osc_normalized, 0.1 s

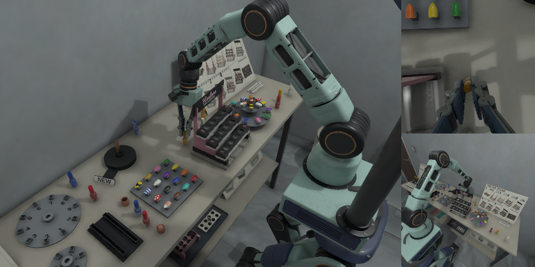R 553 39 67, -6 23 -97, 97 24 0, 13. Base. Camera -21 687 796, 46 -60 -65, -79 -61 0

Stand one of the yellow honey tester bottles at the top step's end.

[0.000, 0.000, 0.038, 0.000, 0.000, 0.000, 0.88, 0.000, 0.000, 0.000]
